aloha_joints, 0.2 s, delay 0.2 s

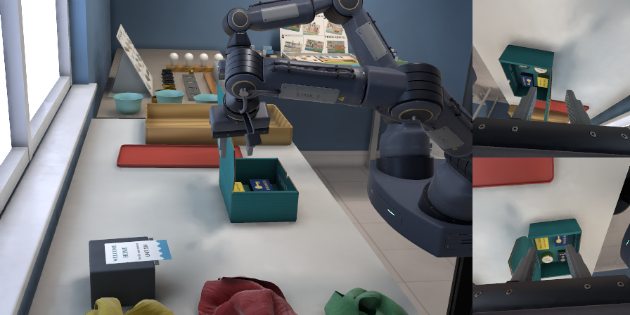R joints 1 32 6 70 -2 81 -84, 534 -178 203, -5 35 -94, -100 1 5, 45. L joints 21 51 41 44 -16 94 -79, 605 207 206, -5 -56 -82, 100 2 -8, 45. Torso joints 424. Base. Camera 792 1366 596, -15 -93 -33, -99 15 4
[0.358, 0.882, 0.709, 0.772, -0.274, 1.639, -1.385, 0.41, 0.012, 0.553, 0.101, 1.228, -0.041, 1.408, -1.464, 0.41, 0.424, 0.000, 0.000, 0.000]

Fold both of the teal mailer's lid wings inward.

[0.359, 0.881, 0.710, 0.773, -0.274, 1.639, -1.385, 0.41, 0.050, 0.778, 0.121, 0.806, 0.015, 1.627, -1.502, 0.40, 0.424, 0.000, 0.000, 0.000]
